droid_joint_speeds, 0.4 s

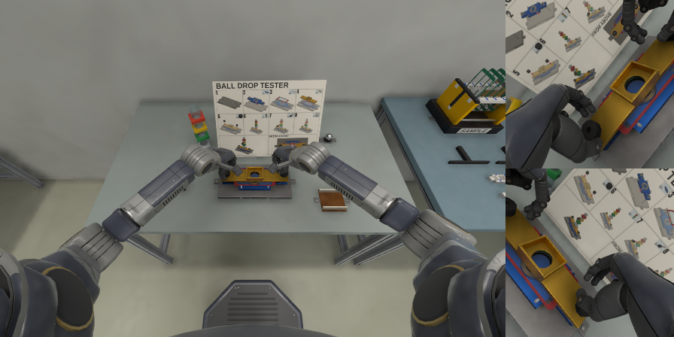R joints 43 46 -90 82 30 -49 29, 545 -102 75, 1 2 -100, 94 34 1, 20, tips 27 41 119, 24 76 125, 6 77 125, -10 40 66, -21 39 59. L joints 39 38 -81 82 24 -54 23, 538 95 68, -1 -1 -100, -94 34 0, 42, tips 13 -20 123, 23 -77 126, 6 -76 125, -10 -40 66, -21 -39 60. Torso joints 685. Base. Head 0 56. Camera 104 4 734, 56 0 -83, 0 -100 0

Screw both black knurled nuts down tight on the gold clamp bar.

[0.00, -0.01, 0.00, 0.01, -0.02, -0.01, 0.01, 0.46, -0.023, -0.023, -0.004, 0.000, 0.000, 0.000, 0.000, 0.000, 0.000, 0.000, 0.000, 0.000, 0.000, 0.000, 0.000, 0.03, -0.01, 0.00, 0.00, 0.01, 0.00, -0.02, 0.77, 0.005, 0.003, 0.004, 0.000, 0.000, 0.000, 0.000, 0.000, 0.000, 0.000, 0.000, 0.000, 0.000, 0.000, 0.000, 0.000, -0.002, -0.001, -0.001, 0.00, 0.00]
